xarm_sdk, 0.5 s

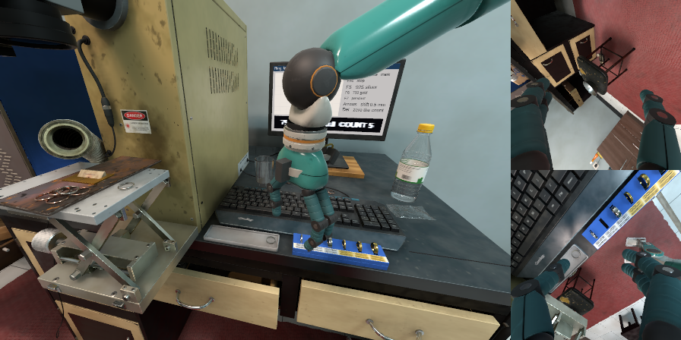R 383 -273 828, 5 -3 -100, -100 -1 -5, 76, tips 0 -47 145, 12 46 146, -12 46 147. L 94 322 613, 82 -8 -57, -41 61 -68, 126, tips 0 75 145, 12 -74 147, -12 -74 147. Base. Head -34 23. Camera 184 -52 1054, 76 -52 -39, -57 -82 0
right.set_servo_cartesian([382.8, -273.1, 827.7, -177.1, -1.7, -89.5])
right.set_gripper_position(514)
right.move_thumb(0.0, -47.4, 145.4)
right.move_index(11.5, 45.7, 146.4)
right.move_middle(-11.5, 46.2, 146.8)
left.set_servo_cartesian([94.5, 321.6, 613.2, -129.8, 27.7, -116.5])
left.set_gripper_position(850)
left.move_thumb(0.0, 75.1, 145.5)
left.move_index(11.5, -74.0, 146.6)
left.move_middle(-11.5, -74.0, 146.6)
base.move(0.0, 0.0, 0.0)
head.move(-34.5, 22.9)

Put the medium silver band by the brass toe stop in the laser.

right.set_servo_cartesian([383.7, -256.6, 802.4, -179.5, 0.1, -92.8])
right.set_gripper_position(513)
right.move_index(11.5, 45.9, 146.4)
right.move_middle(-11.5, 45.8, 146.2)
left.set_servo_cartesian([94.3, 321.5, 613.0, -129.9, 27.7, -116.5])
base.move(0.0, 0.3, 0.0)
